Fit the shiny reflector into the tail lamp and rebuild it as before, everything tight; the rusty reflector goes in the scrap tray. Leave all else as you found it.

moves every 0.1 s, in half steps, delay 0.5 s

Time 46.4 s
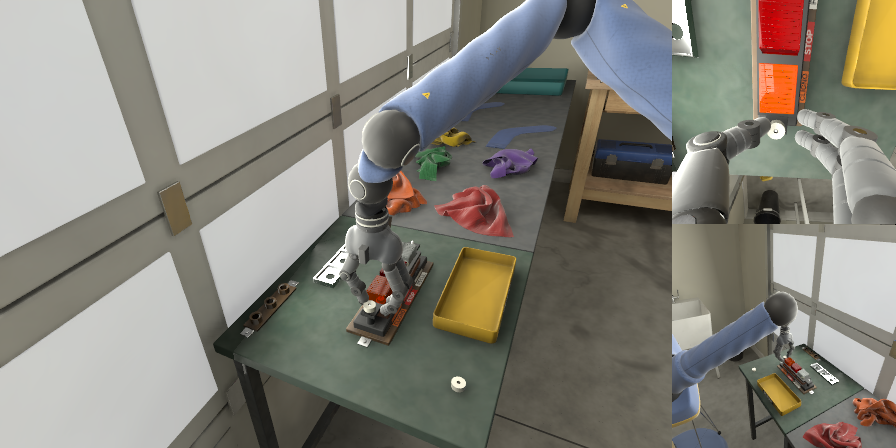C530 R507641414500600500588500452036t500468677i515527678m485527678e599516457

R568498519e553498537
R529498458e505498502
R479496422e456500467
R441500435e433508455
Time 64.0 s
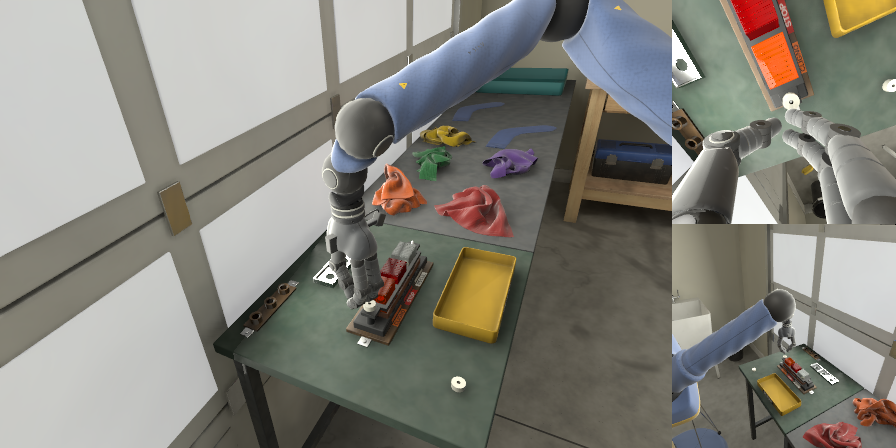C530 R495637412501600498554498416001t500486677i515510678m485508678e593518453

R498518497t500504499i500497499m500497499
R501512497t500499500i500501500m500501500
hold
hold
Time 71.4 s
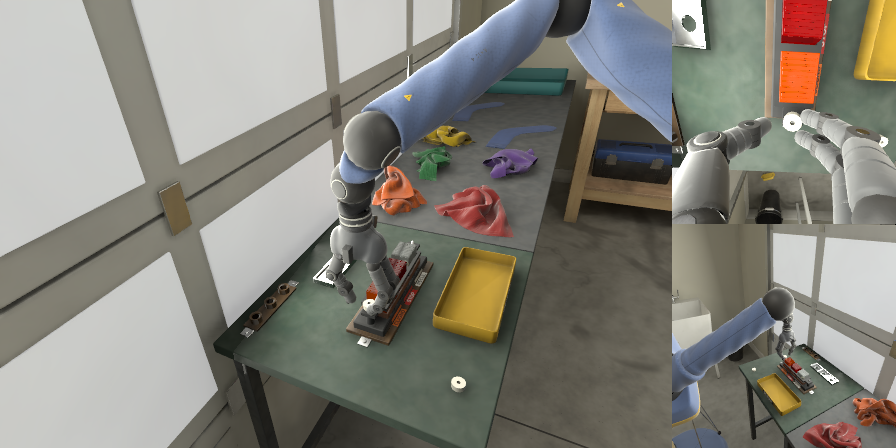C530 R503641416501600499588499452033t500472676i515529678m485526678e598515455

R517498568498502501500i500501500
R542496550499514503500
R539502517501528502500i500491499
R523502492502540499500
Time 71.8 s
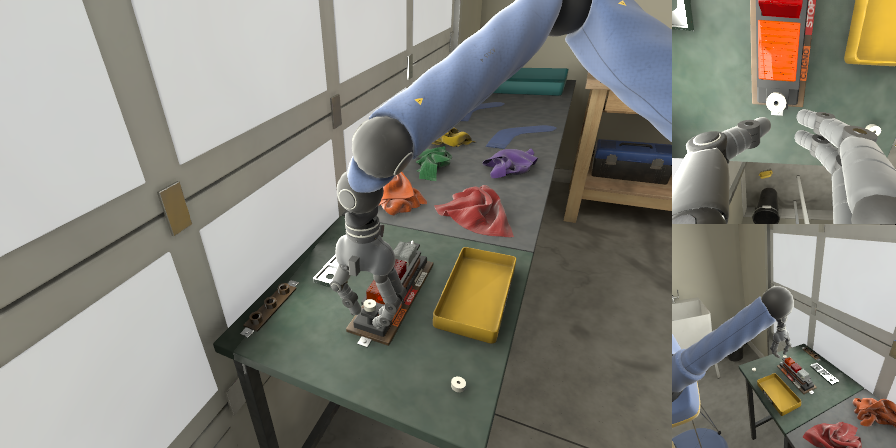C530 R501641406501600500588499453032t500471676i515526678m485526678e593514450

R507500492502546499500i500498500e501512511
R501498497500532500500
Ri500501500
hold
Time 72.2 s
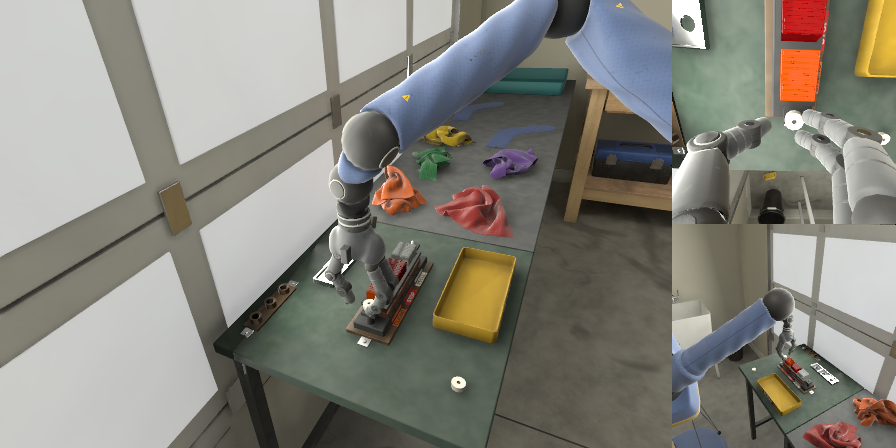C530 R501641416501600499586498449034t500472676i515530678m485526678e596515454

hold
R500498496500464500500
R503498494500436500500
R520494498500452500500
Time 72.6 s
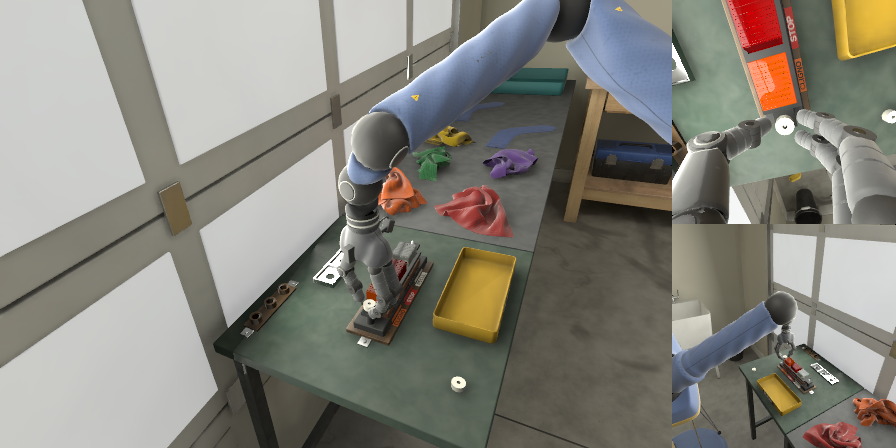C530 R504642415501600499568499427032t500472676i515526678m485526678e598517457

R530492500501482502500e522488506
R508494466e494494490
R473498428t500501500e453502465
R441500439
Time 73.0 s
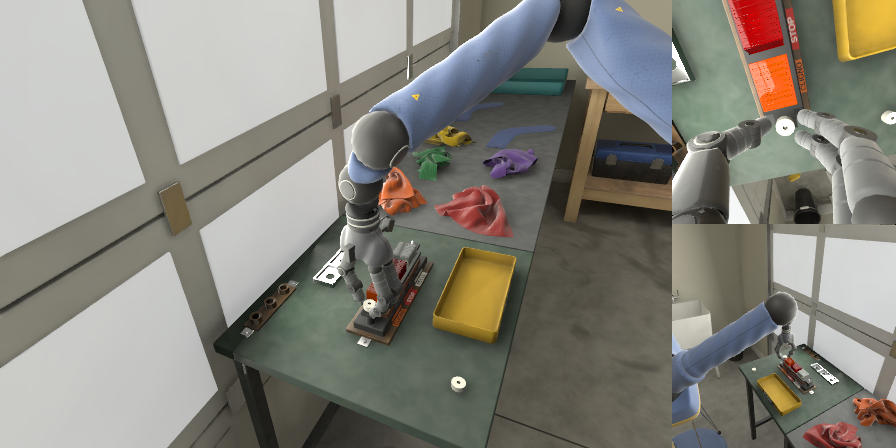C530 R504642415501600499575498434032t500472676i515527678m485526678e598517457

R433500482
R471498539
R523498570
R561494553e556496542
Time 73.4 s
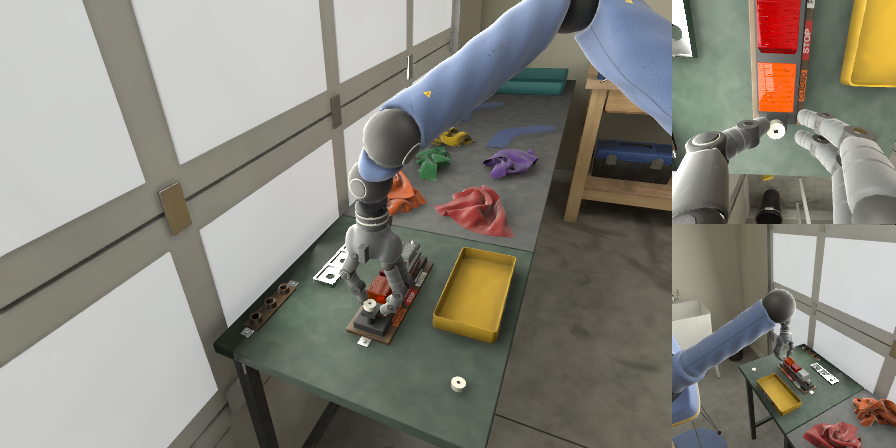C530 R507641413500600499587500451037t500467677i515527678m485526678e600514456

R572498522i500492498e553490533
R530498460
R477498421i500498500
R441500435
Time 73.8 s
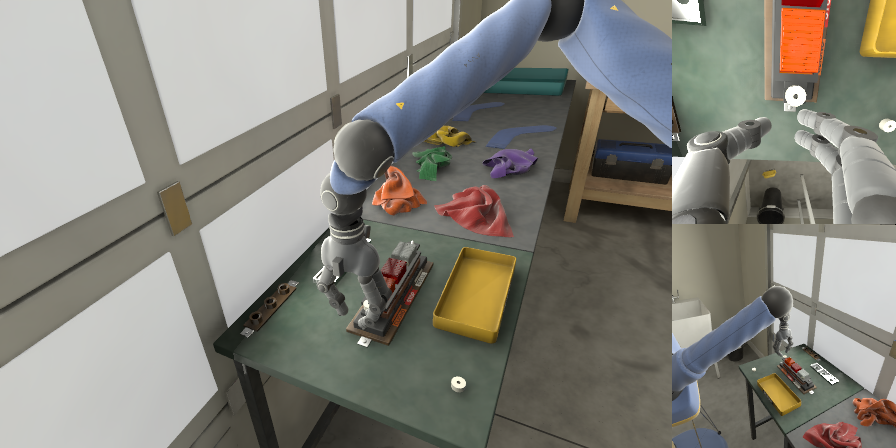C530 R496642409501600499587499451032t500472677i515527678m485526678e592515450

R432500481t500504499
R471498539e490508499
R523496570e534500529
R561494553
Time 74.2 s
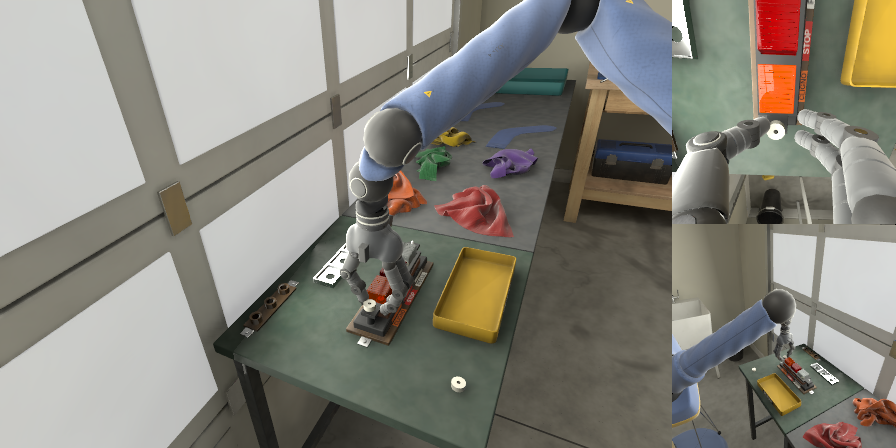C530 R507641414500600499587500451037t500467677i515527678m485526678e600514456

R570498523
R529498461
R477498421
R441500432501498497500e432506451
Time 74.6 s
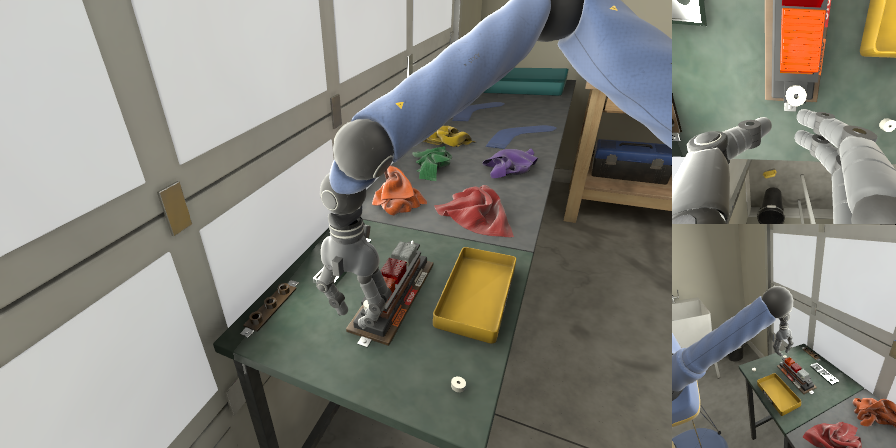C530 R496642409501600500587499451032t500472676i515526678m485526678e591515450

R434500480e444508460
R472496541e493508499
R524496571e536506535
R561496555e558500546
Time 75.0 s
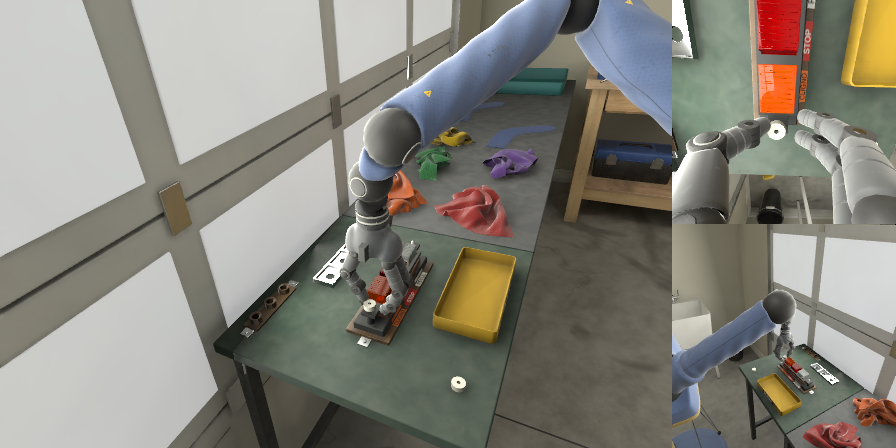C530 R507641414500600499587500451036t500468677i515527678m485526678e600514456

R570500523e551496538
R530500460e503498501
R477496421e454502466
R440498433e433510453
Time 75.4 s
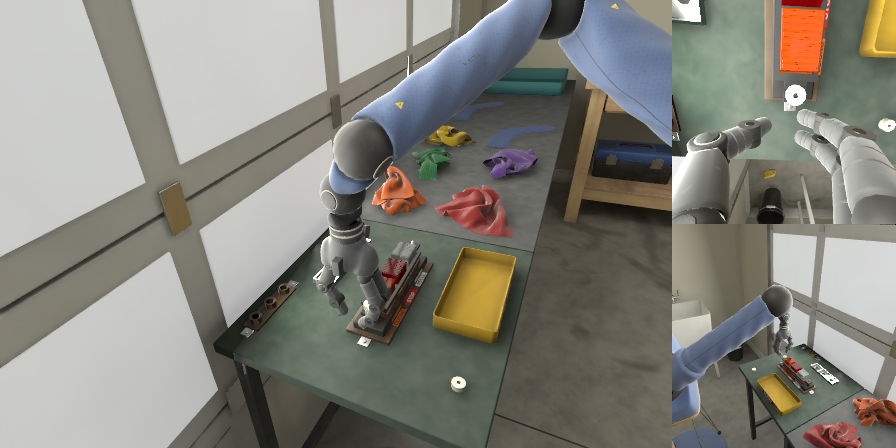C530 R496641409502600500587498451032t500472676i515526678m485526678e591515449

R434500480e447514466
R471498539e492510502
R523496570
R561494555
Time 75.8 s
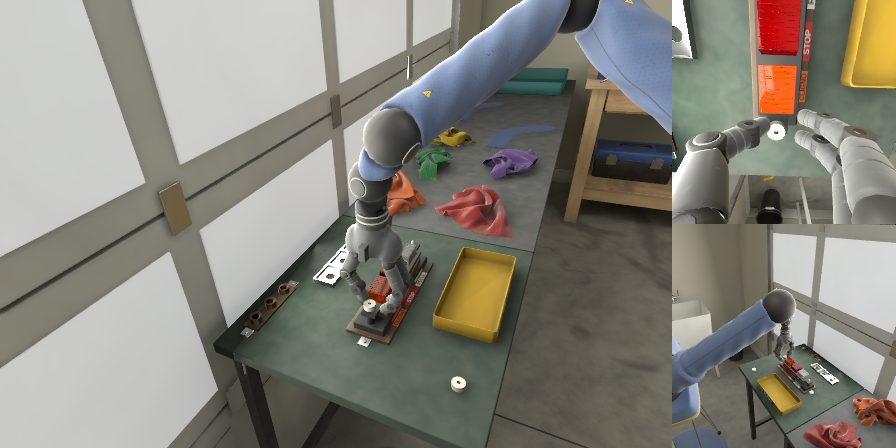C530 R507641414500600499587499451036t500468677i515527678m485526678e600513456

R571500525
R530500460
R477498421e454498462
R440500433
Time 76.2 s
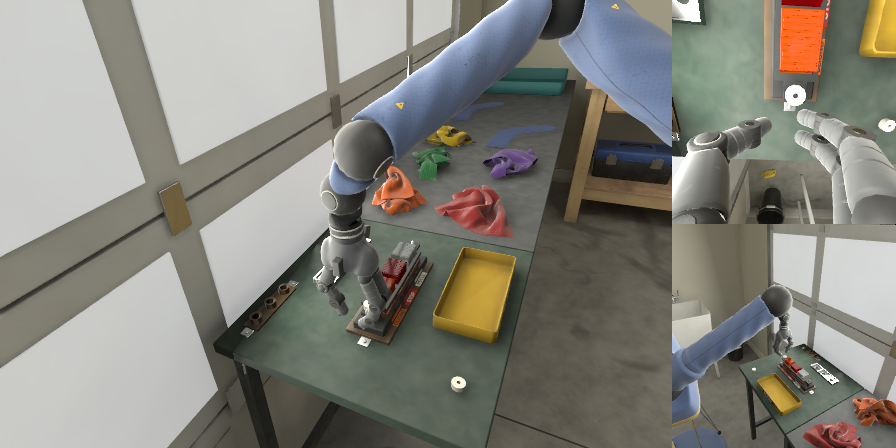C530 R496641409502600499587498451032t500472676i515526678m485526678e591515449

R433500478
R471496539
R519496572500502500500
R543496549498514501500
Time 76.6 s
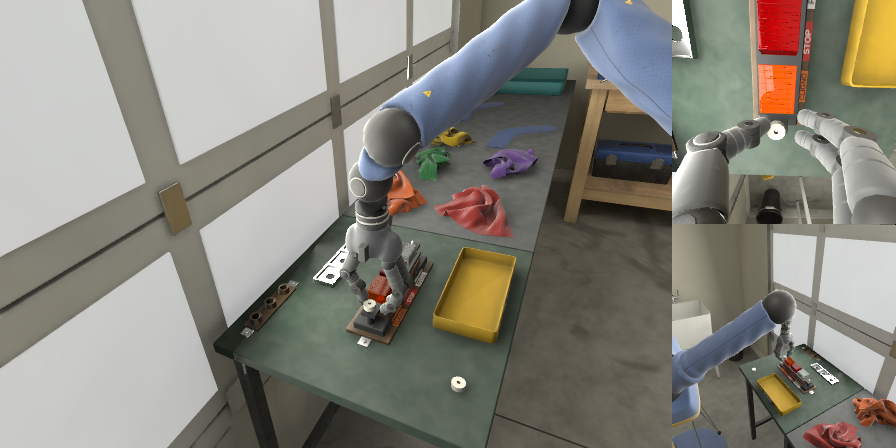C530 R507641414500600499587500451036t500468677i515527678m485526678e600514456

R541504521501528502500e531508531
R523504496500542500500i500494498e512510518
R508498493502546499500i500498499
R503498496502530499500i500499500
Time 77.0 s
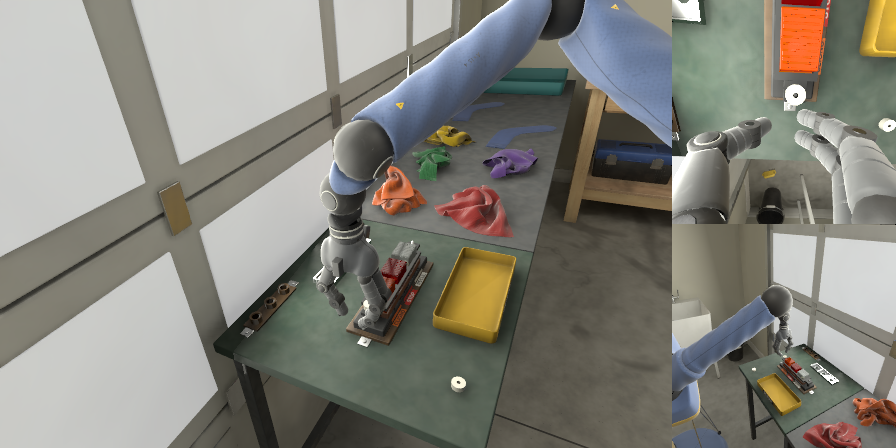C530 R496641409502600499587498451032t500472676i515526678m485526678e591515449

R501498497i500501500
R501496497500502500500
Ri500501500
R501498497
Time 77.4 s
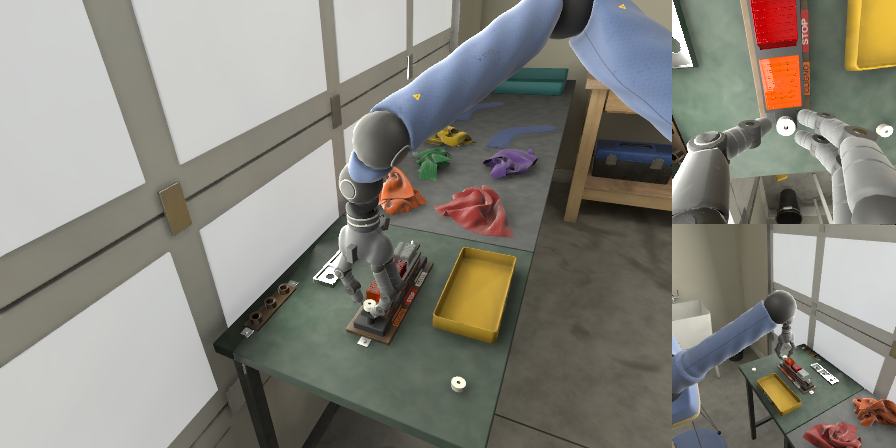C530 R504642415501600498576498435032t500472676i515526678m485526678e598516456

Rt500503500i500497500m500496500
R501502497500498500500t500504500i500496500m500495500
R501504497500496500500t500504500
R501502497500492500500t500504500i500496500m500495500
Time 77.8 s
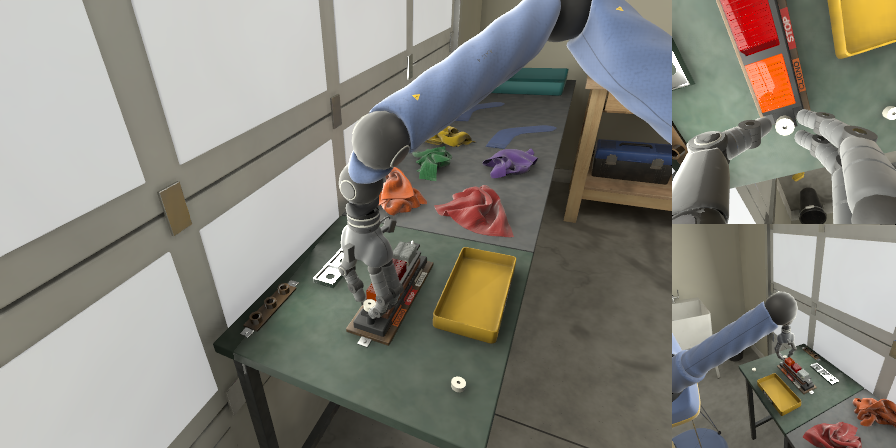C530 R504642415501600499567498425031t500472676i515526678m485526678e598517457

R498496497500488500500t500504500i500496500m500495500
R500494496500486500500t500504500i500496500m500495500
R500492496500486500500t500504500i500496500m500495500
R501492497500486500500t500499500i500496500m500495500
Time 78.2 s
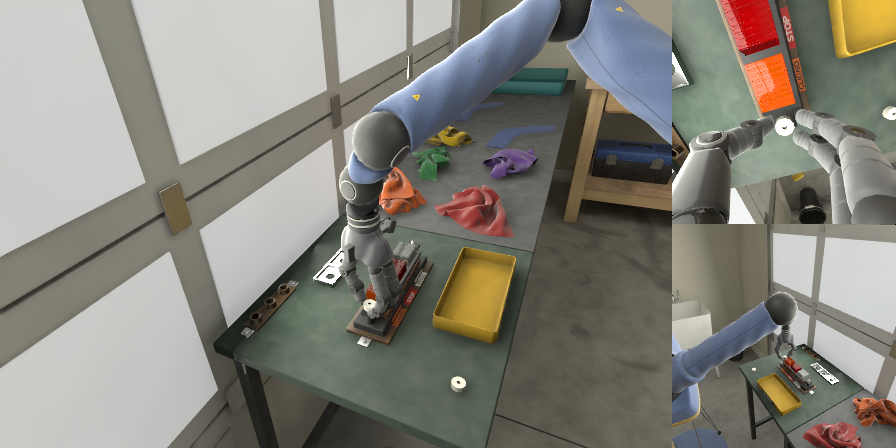C530 R504642415501600499567498426025t500475676i515524678m485523678e598517457

R501492497501486502500i500496501m500499500
R500492496i500496501
R501490497i500495500
R499486498t500502499i500498499m500497499
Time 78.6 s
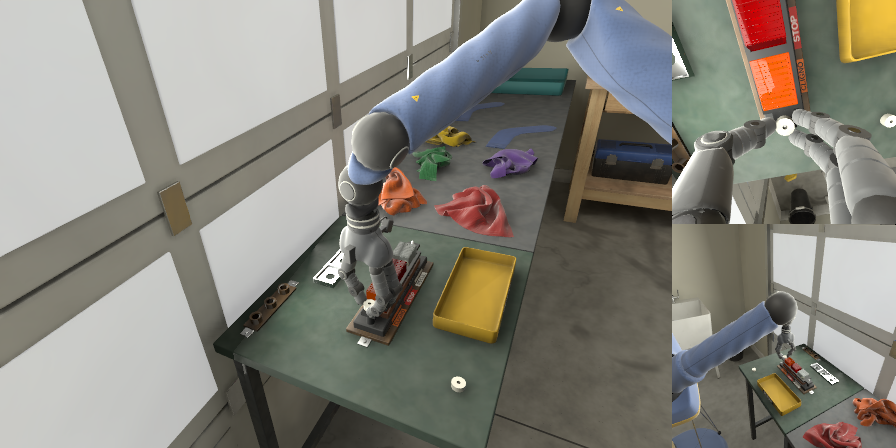C530 R504642415501600498573498432017t500478677i515519678m485517678e598517457

R499480498t500506498i500496497m500495498
R501470497t500509497i500494497m500492497
R500464496500502500500t500510497i500494498m500492498
R489468492499514498500t500499502i500500502m500500502e495490487
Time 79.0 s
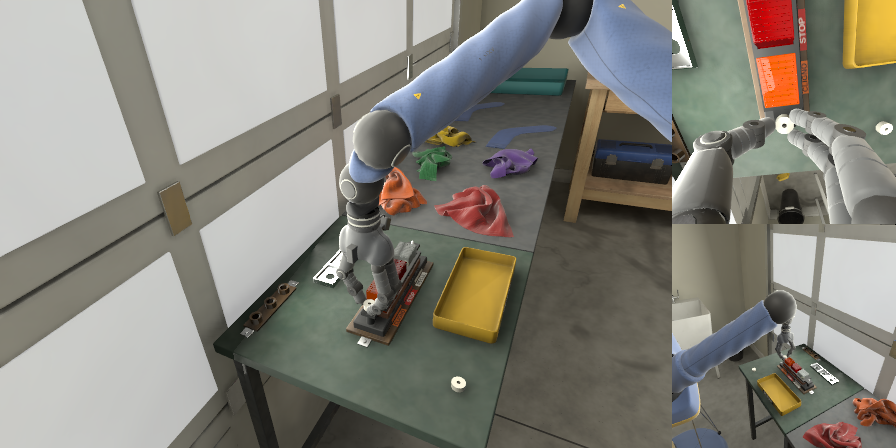C530 R504641415501600499578499438016t500477677i515516679m485516678e598516456

R475480489499530498500t500499503i500500502m500500502
R456506483500548500500t500500503i500499502m500499502
R446536477500562500500t500504500i500496500m500497500
R441562476500570500500t500505500m500497500
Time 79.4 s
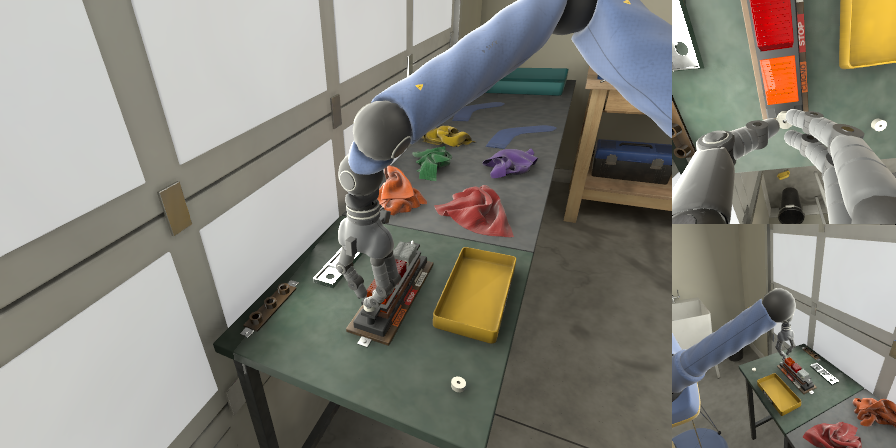C530 R503636415500600499578499438004t500484674i515511676m485510676e600514456

R443572477500568500500t500505500e432570497
R455574481501554502500t500501500e443564497
R469568485501538502500t500504498i500496499m500496499e457558501
R485552490499520503500t500508496i500493497m500493497
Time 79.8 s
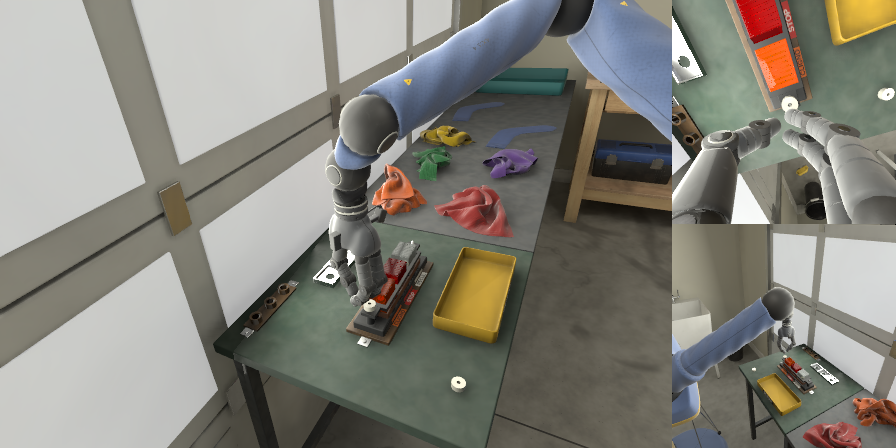C530 R497635412501600498559498419001t500485677i515509678m485509678e596514453

R494534494499508503500t500511495i500491496m500492496
R499520498501502502500t500507497i500495498m500495498
R501512497t500501500i500499500m500499500
Rt500499500i500500501m500501500
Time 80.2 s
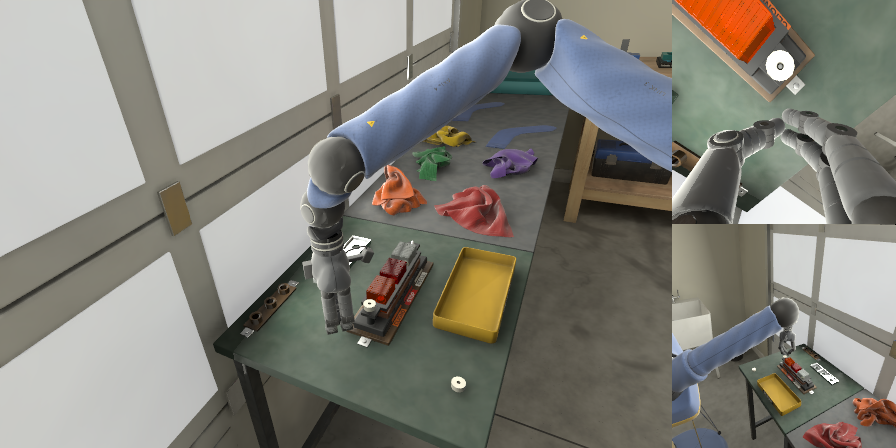C530 R486651409501600498518498402000t500490677i515507678m485506678e582528452

hold
Rt500501500i500499500
Rt500501500m500499500
R501494497i500500499
